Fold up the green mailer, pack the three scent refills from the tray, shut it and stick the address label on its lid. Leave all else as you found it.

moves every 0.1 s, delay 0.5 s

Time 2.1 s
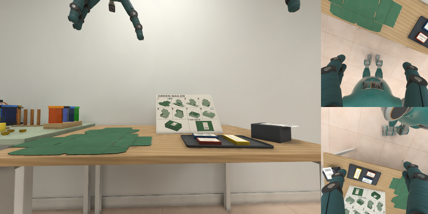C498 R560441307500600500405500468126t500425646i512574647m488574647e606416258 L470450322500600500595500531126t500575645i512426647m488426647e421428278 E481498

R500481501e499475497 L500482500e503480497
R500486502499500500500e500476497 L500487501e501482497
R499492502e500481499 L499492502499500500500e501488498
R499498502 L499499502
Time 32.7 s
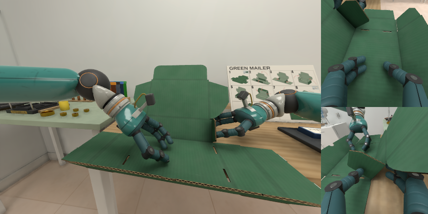C515 R543544333407538500502506600050t500466646i512533647m488533647e610519260 L504549314572569492486502401038t500529645i512472646m488474646e393503292 E507516

R493504493517501499500i500496499
R496504496511500500500t500501500i500498500m500499500
R498504499t500505499i500496500m500496500 L499511499497500501500m500488503
Rt500509498i500492499m500493499 Lm500488503
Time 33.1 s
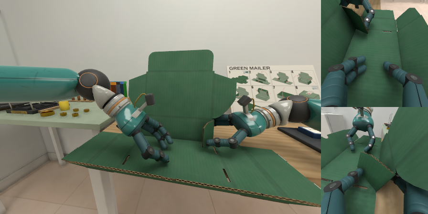C515 R536545328407535512505480598052t500465646i512536647m488533647e611526251 L504549314572569492486502401038t500529645i512472646m488474646e393503292 E507516

Rt500511498i500489499m500492499 Lm500487503
Rt500505499i500492499m500496499 Lm500487504
Rt500502500
R500503500t500500501i500494500m500499500
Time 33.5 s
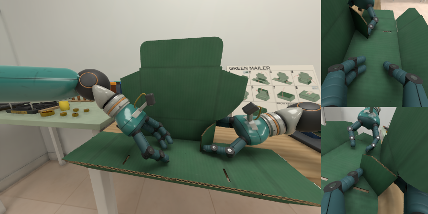C515 R534546326408533520506460592052t500465646i512536646m488533647e612530244 L504549314572569492486502401039t500529645i512472646m488474646e393503292 E507516

R500504500t500498501i500495500m500502501 Lm500486503
R500506500
R499508500t500498500m500502500 L500511500
R500509500t500498500i500495500 Lm500486503
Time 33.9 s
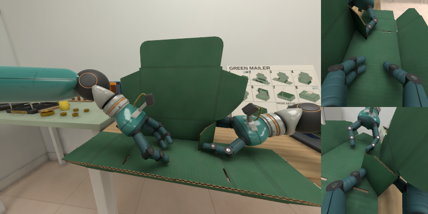C515 R534546326408533521506460592043t500472644i512536646m488527646e611530243 L504549314572569492486502401039t500529645i512472646m488473646e392503291 E507516

R500510500 Lm500485503
R500513501i500495499
R501514501
hold
Ri500494500
